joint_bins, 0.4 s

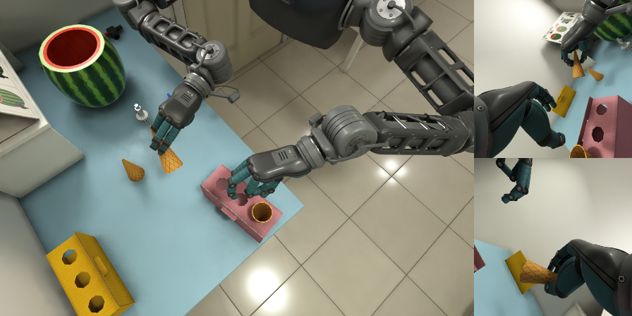R joints 77 21 -79 109 -1 -84 59, 609 29 191, 73 -15 -67, 68 33 66, 20, tips 15 29 124, 23 66 125, 6 63 125, -10 43 55. L joints 64 74 -53 121 67 -43 3, 574 250 198, 53 -2 -85, -62 66 -41, 54, tips 15 -12 124, 24 -81 125, 7 -82 125, -10 -40 66. Torso joints 257. Base. Camera 718 328 745, -31 -25 -92, -63 78 1

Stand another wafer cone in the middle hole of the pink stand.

110 110 131 113 83 140 178 14 128 128 128 128 128 128 128 128 128 128 128 128 130 118 137 100 188 132 120 145 128 128 128 128 128 128 128 128 128 128 128 128 127 128 128 128
